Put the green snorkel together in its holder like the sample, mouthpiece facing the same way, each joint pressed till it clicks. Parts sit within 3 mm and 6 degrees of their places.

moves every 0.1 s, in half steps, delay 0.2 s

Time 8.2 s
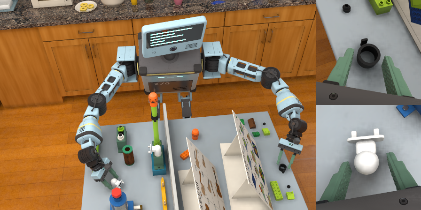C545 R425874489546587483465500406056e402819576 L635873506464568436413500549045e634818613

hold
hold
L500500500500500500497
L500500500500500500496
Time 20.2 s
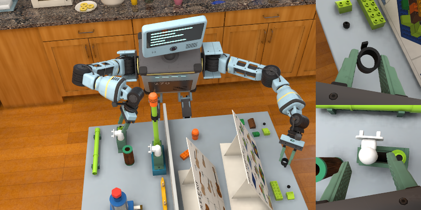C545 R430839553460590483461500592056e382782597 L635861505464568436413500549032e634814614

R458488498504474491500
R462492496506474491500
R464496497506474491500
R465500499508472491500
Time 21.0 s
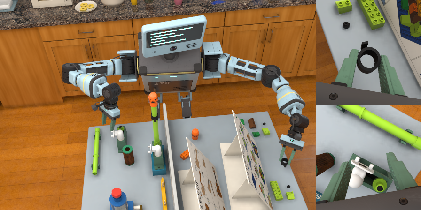C545 R413836552482596480426500568056e365793613 L635861505464568436413500549032e634813614

R473510501512466492500
R473516501512466492500
R473518501512468492500
R475520501511470494500
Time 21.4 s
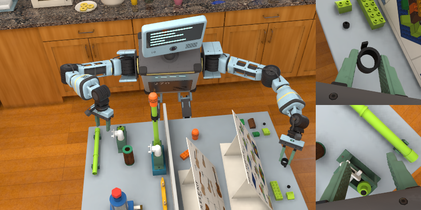C545 R407839552493599486412500547056e361798617 L635861505464568436413500549032e634814614

R477524502513470496500
R477526504513472496500
R477530504511474496500
R479534504511474496500
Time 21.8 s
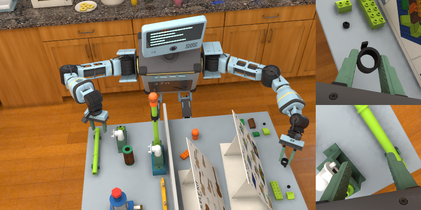C545 R402844552499600495404500526056e360801619 L635862505464568436413500549032e634813614

R479538502511474498500
R477542502510474500500
R477544504512474500500
R479540504510476500500
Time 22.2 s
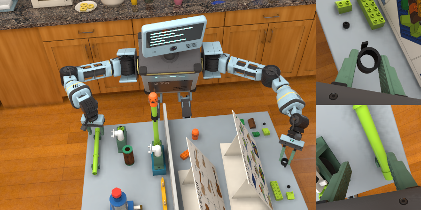C545 R397852553500600503400500507056e359804619 L635861505464568436413500549032e634813614

R483530503508482500500
R491516502504490499500
R498504500e500496502
Re500494502
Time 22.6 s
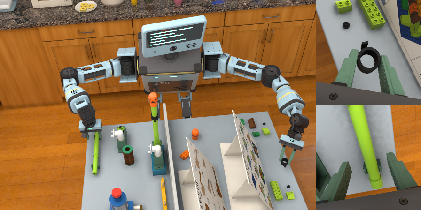C545 R393859553500600510400501492056e360806618 L635861505464568436413500549032e634813614

hold
R500504502
R503524517500502502500
R504544531500502502493
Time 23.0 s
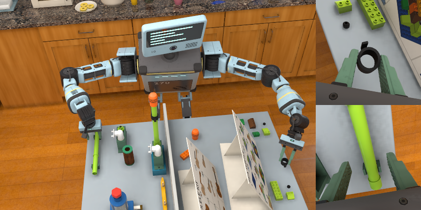C545 R393859553500600510400501493056e360805618 L635862505464568436413500549032e634813614

R502550529
R500548518500500500488
R500546508
R500542502
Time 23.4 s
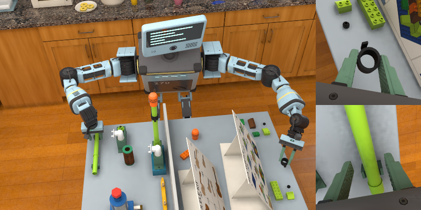C545 R394869559499600509400500493041e358809622 L635861505464568436413500549032e634813614

R500526500
hold
hold
hold
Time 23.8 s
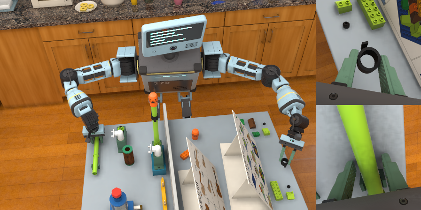C545 R394875559499600510400500493041e358810622 L635861505464568436413500549032e634813614

R500500500500500500460
hold
hold
hold
hold
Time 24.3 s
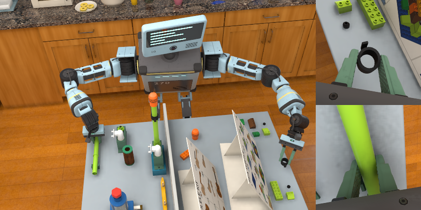C545 R394875559499600509400500493023e358810622 L635861505464568436413500549032e634813614

hold
R500492500
R500476500
R500464500
R500460500
R502462500496498499500
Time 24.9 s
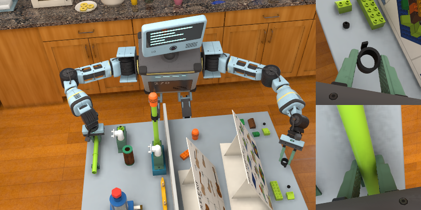C545 R394870559499600510400500493023e357810622 L635861505464568436413500549032e634813614

R502468500492496500500
R504470499486492499500
R504470499480488498500
R506472499476486497500
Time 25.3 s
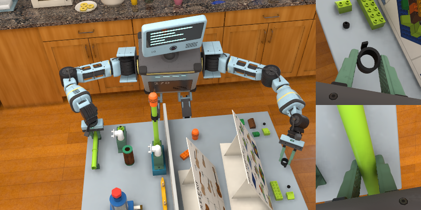C545 R394863559499600503400500490023e356809625 L635862505464568436413500549032e634813614

R508472500470484496500
R510472500469482494500
R510476500471482494500
R510480500473482493500
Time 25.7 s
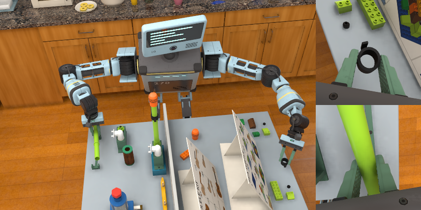C545 R396856559504598483402500478023e354811634 L635861505464568436413500549032e634813614

R508480500475484493500
R508478500475484491500
R510478500473484491500
R512478502473484491500e498524549
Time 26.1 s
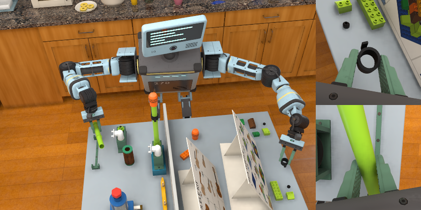C545 R398852559513593465406500466023e352813644 L635862505464568436413500549032e634813614

R510478502476484489500e501526545
R510478502476484489500e502524543
R512478502476484487500e504522542
R512478502476484487500e504522542
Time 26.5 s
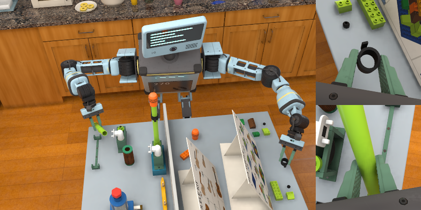C545 R400847560525583450411500454023e352818654 L635861505464568436413500549032e634814614

R512476502476484487500
R511478504478484485500
R511476504476484485500
R511476504477482483500
